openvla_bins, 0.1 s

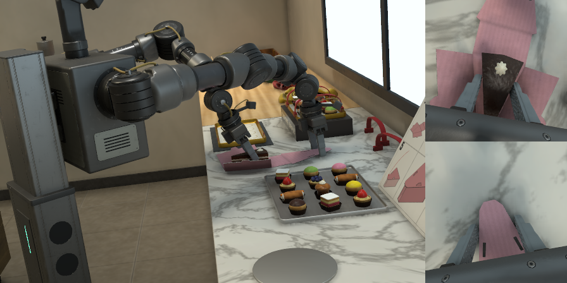R 337 27 1876, 22 93 29, 21 24 -95, 58. L 123 42 1832, 51 80 32, 22 24 -95, 44. Base. Camera 584, -11 -96 -27

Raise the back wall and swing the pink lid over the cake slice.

128 128 128 128 128 128 132 127 127 128 128 128 128 94 128 128 128
